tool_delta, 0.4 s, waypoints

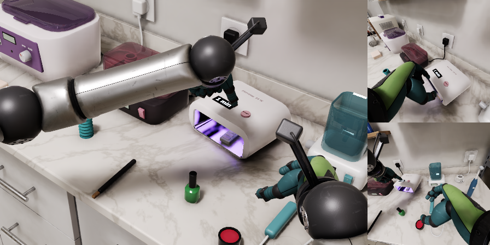R 156 522 559, -47 70 53, 74 -1 67, 45, tips 15 17 125, 24 77 125, 7 77 125, -10 40 66, -21 39 60. L 97 539 838, 43 86 26, 51 0 -86, 24, tips 15 -20 124, 15 -74 125, 6 -44 74, -10 -40 66, -21 -39 60. Camera 709, 1 59 81, 100 -2 0

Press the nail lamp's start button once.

R500500500500500500499t500500500i500500500m500500501l500500499 L495502491500499500501t500500500i499500500m500499500r499500500l500500500
